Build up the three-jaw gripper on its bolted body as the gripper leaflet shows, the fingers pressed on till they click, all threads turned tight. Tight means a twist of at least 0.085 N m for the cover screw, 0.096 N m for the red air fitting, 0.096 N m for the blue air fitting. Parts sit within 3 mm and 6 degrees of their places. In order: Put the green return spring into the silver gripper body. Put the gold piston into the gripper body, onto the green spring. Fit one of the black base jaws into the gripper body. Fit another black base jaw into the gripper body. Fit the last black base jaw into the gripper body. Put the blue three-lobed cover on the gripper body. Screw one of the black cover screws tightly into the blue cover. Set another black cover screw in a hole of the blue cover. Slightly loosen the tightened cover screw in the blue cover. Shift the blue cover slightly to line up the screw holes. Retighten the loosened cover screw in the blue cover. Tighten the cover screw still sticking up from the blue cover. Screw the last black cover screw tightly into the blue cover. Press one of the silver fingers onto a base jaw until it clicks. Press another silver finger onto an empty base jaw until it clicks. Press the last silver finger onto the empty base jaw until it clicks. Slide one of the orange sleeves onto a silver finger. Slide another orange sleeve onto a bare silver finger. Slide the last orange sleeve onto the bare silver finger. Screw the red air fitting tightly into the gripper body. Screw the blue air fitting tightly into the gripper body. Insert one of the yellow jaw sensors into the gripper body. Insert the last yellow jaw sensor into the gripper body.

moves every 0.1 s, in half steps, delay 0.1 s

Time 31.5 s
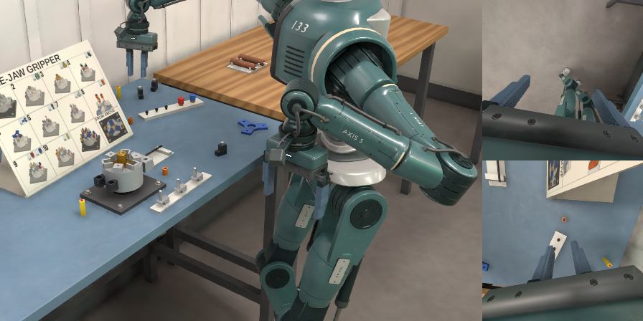C529 R425700746498599490401500516029e497629770 L528677534501600500425500566110e596654525

R490536615510464501500
R490540613512466502500
R489540606510468501500
R489540587508472501500
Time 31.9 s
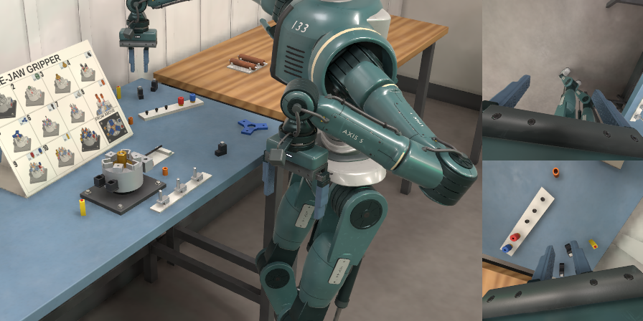C529 R423707768500600495400500493029e496631769 L528677534501600500425500566110e596654525

R492538567508478501500e470510481
R495532539506488502500
R497522514
R499514502
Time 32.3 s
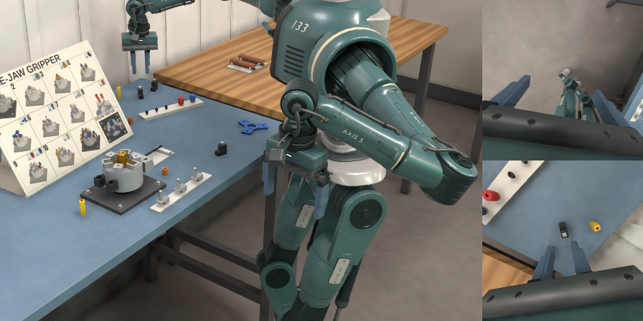C529 R421715783500600500403500477029e489634765 L528677534501600500425500566110e596654525

hold
hold
hold
R499510497500496500500
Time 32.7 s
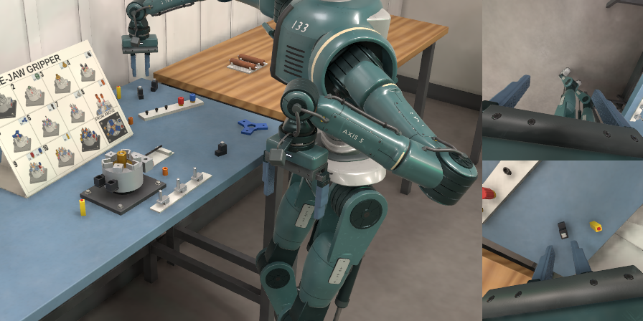C529 R421716783500600500403500477029e489634765 L528677534501600500425500566110e596654525

R496524492500492500500
R496546488500490500500
R496560488500490500500
R498552495500494500500
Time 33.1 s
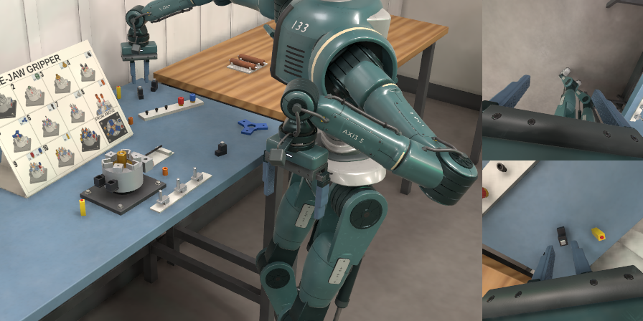C529 R421724782500600500404500472029e487636764 L528677534501600500425500566110e596654525

R499534497
R500514500
hold
hold
